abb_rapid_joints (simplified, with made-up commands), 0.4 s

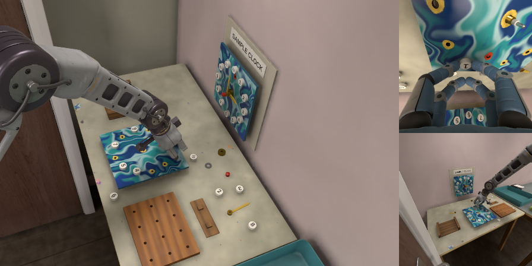R joints -24 40 100 -1 15 -75, 919 275 858, 38 16 -91, -20 98 9, 19, tips 19 -17 146, 18 19 146, -18 6 147, -18 -7 147. Torso joints 371. Base. Camera 630 -412 1723, 32 60 -73, 91 -40 7
MoveAbsJ [-23.9,40.1,99.9,-1.1,15.3,-75.5], v10, fine, tool0;
g_MoveTo 19.4;
Set_thumb [18.5,-16.8,145.9];
Set_index [18.4,18.5,145.9];
Set_middle [-18.4,6.4,146.7];
Set_ring [-18.4,-7.4,146.8];
Set_torso [370.7];
Set_base [0.0,0.0,0.0];

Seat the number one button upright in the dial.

g_MoveTo 28.6;
Set_thumb [18.5,-23.8,145.9];
Set_index [18.4,24.5,146.0];
Set_middle [-18.4,13.0,146.8];
Set_ring [-18.4,-14.0,146.9];
